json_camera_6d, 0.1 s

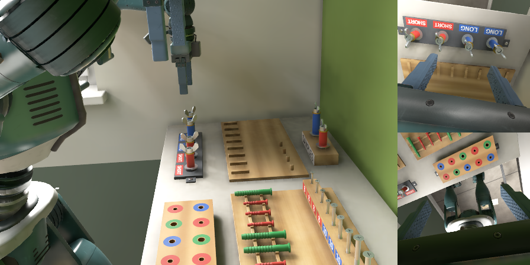R -42 -132 646, 7 93 36, -18 36 -91, 110. L -34 -127 1155, 7 93 36, 11 -37 92, 80. Base. Camera 1333, -7 -93 -36
{"right": {"position": [-0.042, -0.132, 0.646], "rotation": [0.982, -0.003, -0.190, -0.176, 0.364, -0.915], "gripper": 0.110}, "left": {"position": [-0.034, -0.127, 1.155], "rotation": [-0.992, 0.024, 0.127, 0.109, -0.368, 0.924], "gripper": 0.080}, "base": [0.000, 0.000, 0.000]}

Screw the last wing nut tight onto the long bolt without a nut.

{"right": {"position": [-0.042, -0.132, 0.646], "rotation": [0.982, -0.003, -0.190, -0.176, 0.364, -0.915], "gripper": 0.110}, "left": {"position": [-0.033, -0.122, 1.152], "rotation": [-0.998, 0.064, 0.027, 0.002, -0.359, 0.933], "gripper": 0.080}, "base": [0.000, 0.000, 0.000]}
